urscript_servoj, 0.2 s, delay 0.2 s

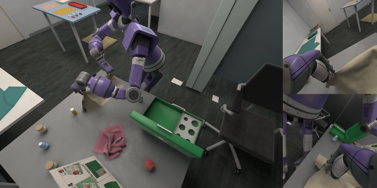R joints 73 35 -79 122 79 -67 -45, 264 16 853, 1 0 -100, -54 84 0, 0, tips 15 33 123, 24 45 124, 6 44 124, -10 43 56. L joints 51 47 -22 111 65 -76 -12, 490 204 928, 0 0 -100, -71 70 0, 0, tips 16 -38 124, 24 -49 125, 6 -46 125, -10 -43 56. Torso joints 447. Base. Camera 304 873 1648, -22 -57 -79, -94 35 1
servoj([1.2743, 0.6068, -1.3791, 2.1293, 1.3844, -1.1776, -0.7775]) # right
rq_move(255) # right
set_thumb([0.015, 0.033, 0.123]) # right
set_index([0.024, 0.045, 0.124]) # right
set_middle([0.006, 0.044, 0.124]) # right
set_ring([-0.010, 0.043, 0.056]) # right
servoj([0.8928, 0.8251, -0.3849, 1.9319, 1.1300, -1.3231, -0.2034]) # left
rq_move(255) # left
set_thumb([0.016, -0.038, 0.124]) # left
set_index([0.024, -0.049, 0.125]) # left
set_middle([0.006, -0.046, 0.125]) # left
set_ring([-0.010, -0.043, 0.056]) # left
set_torso([0.447])
set_base([0.000, 0.000, 0.0000])

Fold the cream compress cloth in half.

servoj([1.3707, 0.6100, -1.3038, 2.3228, 1.4770, -1.2770, -0.6014]) # right
set_thumb([0.017, 0.053, 0.116]) # right
set_index([0.020, 0.037, 0.120]) # right
set_middle([0.005, 0.036, 0.119]) # right
servoj([0.9237, 0.8342, -0.3762, 1.9466, 1.1531, -1.3578, -0.1847]) # left
set_thumb([0.017, -0.060, 0.114]) # left
set_index([0.020, -0.037, 0.120]) # left
set_middle([0.005, -0.036, 0.119]) # left
